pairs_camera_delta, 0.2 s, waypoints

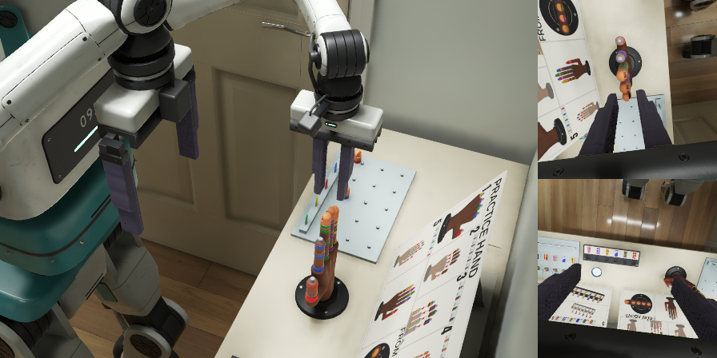R -130 6 872, 1 71 70, 40 -65 65, 128. L 100 14 1153, 1 71 70, -92 -27 28, 27. Base. Camera 1094, -1 -71 -70

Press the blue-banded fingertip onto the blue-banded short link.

R: position x=+0 y=+0 z=+0 rotation rx=-0.1 ry=+0.0 rz=+0.0 | L: position x=+12 y=-23 z=+40 rotation rx=+0.1 ry=+0.0 rz=+0.2
